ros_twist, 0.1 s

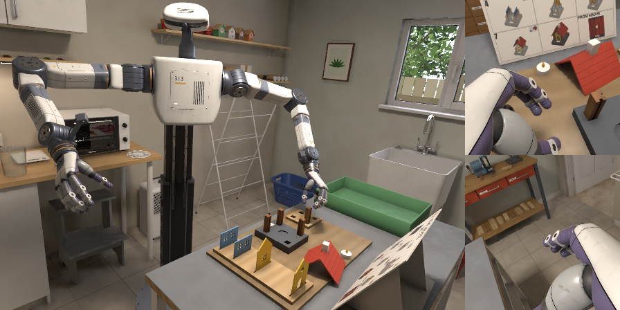R 599 -332 1170, 28 71 -64, 93 -37 0, 96, tips 15 -12 123, 21 106 124, 4 106 125, -13 107 122, -28 104 102. L 410 462 978, 23 -48 -84, -89 -45 1, 36, tips 15 -22 125, 24 -73 126, 6 -72 125, -10 -40 64, -22 -40 58. Base. Camera 1392 -275 1515, -89 34 -29, 34 94 7

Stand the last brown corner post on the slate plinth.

right_twist: {linear: {x: 0.000, y: 0.000, z: 0.000}, angular: {x: 0.00, y: 0.00, z: 0.00}}
right_gripper: {position: 0.096}
right_thumb: {thumb_x: 0.000, thumb_y: 0.000, thumb_z: 0.000}
right_index: {index_x: 0.000, index_y: 0.000, index_z: 0.000}
right_middle: {middle_x: 0.000, middle_y: 0.000, middle_z: 0.000}
right_ring: {ring_x: 0.000, ring_y: 0.000, ring_z: 0.000}
right_little: {little_x: 0.000, little_y: 0.000, little_z: 0.000}
left_twist: {linear: {x: -0.121, y: 0.112, z: -0.100}, angular: {x: 0.12, y: 0.04, z: -0.07}}
left_gripper: {position: 0.036}
left_thumb: {thumb_x: 0.000, thumb_y: 0.000, thumb_z: 0.000}
left_index: {index_x: -0.010, index_y: 0.011, index_z: -0.010}
left_middle: {middle_x: 0.000, middle_y: 0.000, middle_z: 0.000}
left_ring: {ring_x: 0.000, ring_y: 0.000, ring_z: 0.000}
left_little: {little_x: 0.000, little_y: 0.000, little_z: 0.000}
cmd_vel: {linear: {x: 0.000, y: 0.000}, angular: {z: 0.00}}
